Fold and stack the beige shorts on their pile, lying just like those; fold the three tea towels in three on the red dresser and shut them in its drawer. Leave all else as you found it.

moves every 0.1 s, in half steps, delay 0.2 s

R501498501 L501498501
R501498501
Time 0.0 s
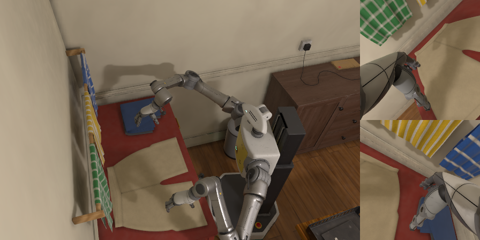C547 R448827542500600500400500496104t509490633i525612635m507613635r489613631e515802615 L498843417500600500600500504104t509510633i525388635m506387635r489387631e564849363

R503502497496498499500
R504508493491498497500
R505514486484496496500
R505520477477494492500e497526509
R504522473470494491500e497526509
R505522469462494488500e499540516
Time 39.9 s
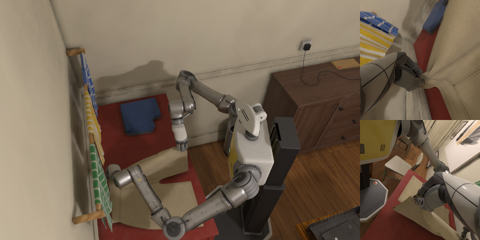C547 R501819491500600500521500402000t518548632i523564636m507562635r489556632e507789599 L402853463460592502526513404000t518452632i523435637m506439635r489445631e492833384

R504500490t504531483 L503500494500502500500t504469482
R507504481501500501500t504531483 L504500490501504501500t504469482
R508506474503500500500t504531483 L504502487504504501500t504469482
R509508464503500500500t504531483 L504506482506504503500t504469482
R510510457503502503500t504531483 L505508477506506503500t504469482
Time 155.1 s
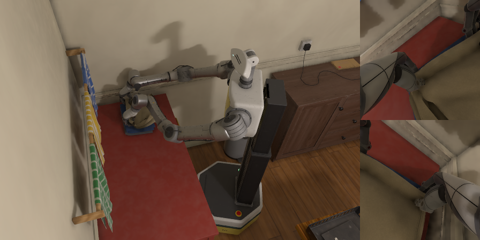C547 R404869631517599504404517479004t518545632i526564635m506566635r488563632e507809638 L415869584515598511597483520003t518455633i518435636m506437635r489444630e491818515

Rt504532483 Lt504467482
R503498494t504532483 L503498494t504467482
R505498491t504532483 L504498490t504467482
R507498487t504532483 L507498487t504467482
R510500487t504532483 L510500484t504467482
R510500490t502524488i497483493m500489495r500498499 Lt503475487i503521491m500509496r500499500
R506500494t500508497i498492497m500494498r500500499 L506500494t500491496i504513496m500505498r500496501
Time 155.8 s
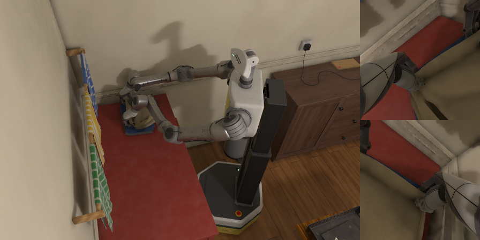C547 R404869630517599504404517479004t518545632i526564635m506566635r488563632e508809639 L416869583515598511597483520003t518455633i518435636m506437635r489444630e491820513

R501500496t498491502i499502500m500501500r501505499 L501500496t498508501i505501499m500498500r500491502
Ri499500500m500498500r501502499 L498500496i505502500m500501500r500494501
R498498496t498488502i499504501m500502500r501505499 L497498497t498510502i503498500m500497500r500492501
R497496497i500501500m500500499r500502500 L497496497i502499500m500499500r500498500
R496496496t498489501i500505500m500504499r500505500 L496494496t499509500i501495499m500495499r500496500
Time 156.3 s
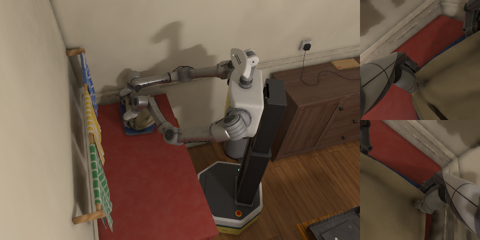C547 R404869628517599504404517479011t517540634i525566635m507567636r489566631e508810639 L416870581515598510597483520009t517460634i524436635m507435635r489436631e491820512

R496496496500500503500t499493501i500500499m500500499r499500500 L494494494500500503500t499504500i501498500m500500499r500501500
R494494494500500506500t499491500i500503500m500503500r500502500 L491494495499500504500t499506500i500495500m500497500r500497500
R493492496499502507500t499494500i500501500 L491494495499500507500t499504500i499498500
R489490495t499492499i500505500m500505500r500505500 L489490495t499507500i499495500m500494501r500494500
R486488492499500504500t499496499i500502500m500502500r500502500 L486488492499500504500t500501499i499499500m500498500r500498500
